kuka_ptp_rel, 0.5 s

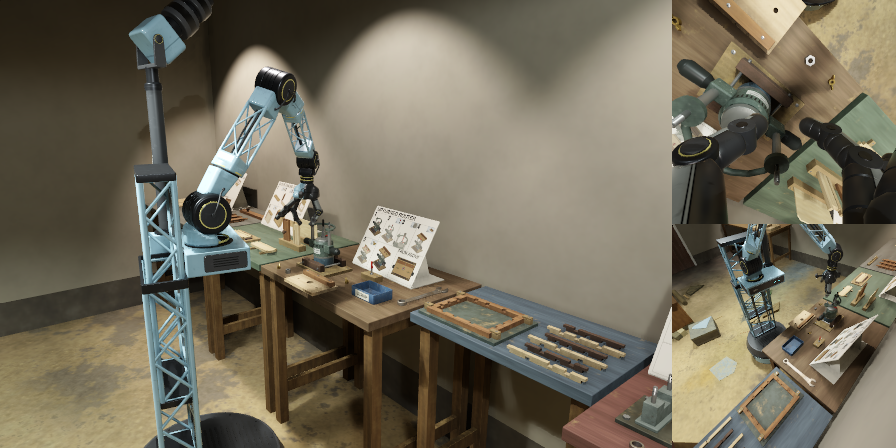R joints -9 31 34 111 -19 46 -89, 540 365 1073, -4 3 -100, -78 62 6, 34, tips 0 -30 176, 30 124 157, 0 27 178, -30 123 159. Torso joints 591. Base. Camera -164 -1633 1564, 38 89 -23, 92 -39 -1

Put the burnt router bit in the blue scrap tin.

PTP_REL {A1 0.61, A2 4.05, A3 -2.29, A4 -9.23, A5 1.25, A6 4.63, A7 0.37}
GRIP(33.9)
